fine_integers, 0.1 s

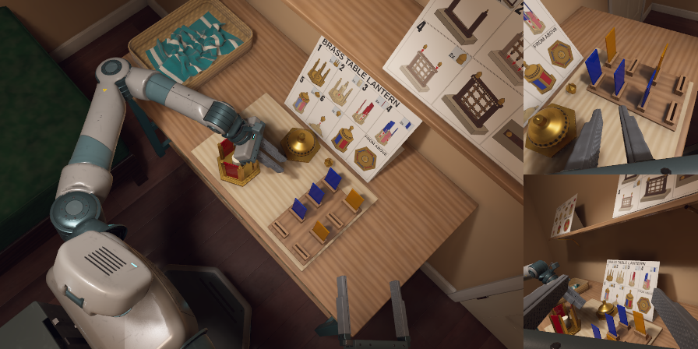R 470 -319 1198, 66 74 -7, 68 -64 -36, 128. L 588 87 982, 34 -57 -75, -82 -57 6, 26. Base. Camera 212 -248 2166, 25 27 -93, 75 -67 0
47039,-31938,119771,-18102,-4318,-14226,12800,58771,8679,98188,23481,-11889,8410,2592,0,0,0

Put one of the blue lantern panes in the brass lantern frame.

47036,-31921,119781,-18101,-4326,-14227,12800,58317,4989,98355,21496,-13830,8309,2592,3,21,4
